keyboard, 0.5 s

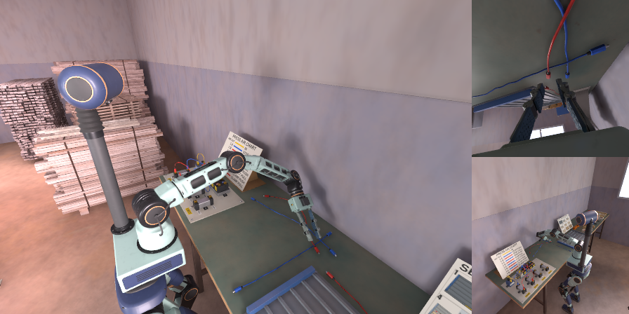R 341 758 745, 26 64 -72, 94 0 34, 32. Base. Camera 818, -1 43 90, 100 2 0

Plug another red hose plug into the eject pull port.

> d7 f32 s25 q1
